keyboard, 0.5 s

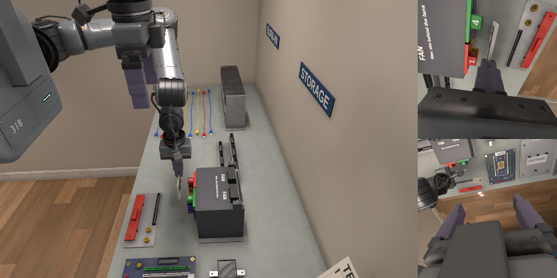R -127 209 466, 0 100 0, 2 0 -100, 94. L -125 600 664, 0 100 0, -100 0 -2, 3. Base. Camera 806, -2 58 82, 100 4 0

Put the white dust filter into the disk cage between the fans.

L> d135 r38 s10 x3
